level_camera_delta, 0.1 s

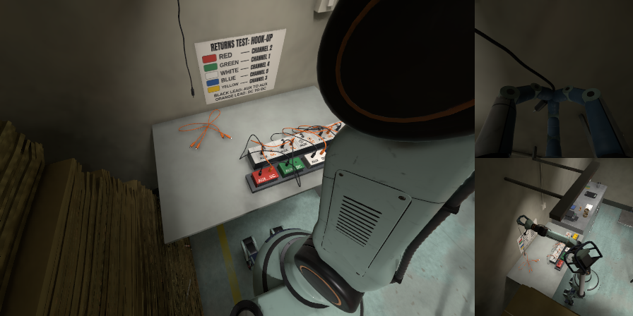R -161 -151 582, -35 -9 93, -14 -98 -15, 0, tips 0 -10 133, 3 3 133, -8 4 133. Base. Camera 1503, 0 85 53, 100 0 0

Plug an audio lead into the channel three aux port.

R500500500t500510493i486490487m513493489 B500500500
